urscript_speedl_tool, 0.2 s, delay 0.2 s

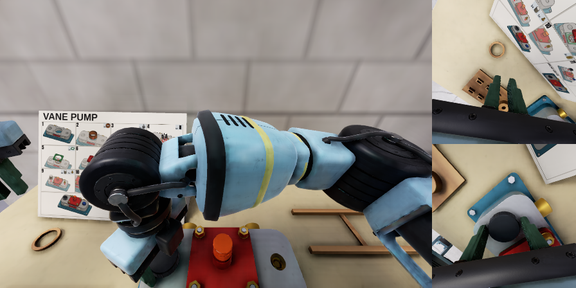R -95 318 135, 0 100 1, 43 0 90, 59. L -386 221 205, 0 100 1, 87 0 50, 14. Base. Camera 407, 0 51 86, 100 0 0

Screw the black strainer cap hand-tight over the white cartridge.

speedl(in_tool([0.000, 0.000, 0.000, 0.01, 0.01, -0.02]), a=5) # right
rq_move(205) # right
speedl(in_tool([0.000, 0.000, 0.000, 0.00, 0.00, 0.00]), a=5) # left
rq_move(223) # left
set_base([0.000, 0.000, 0.00])
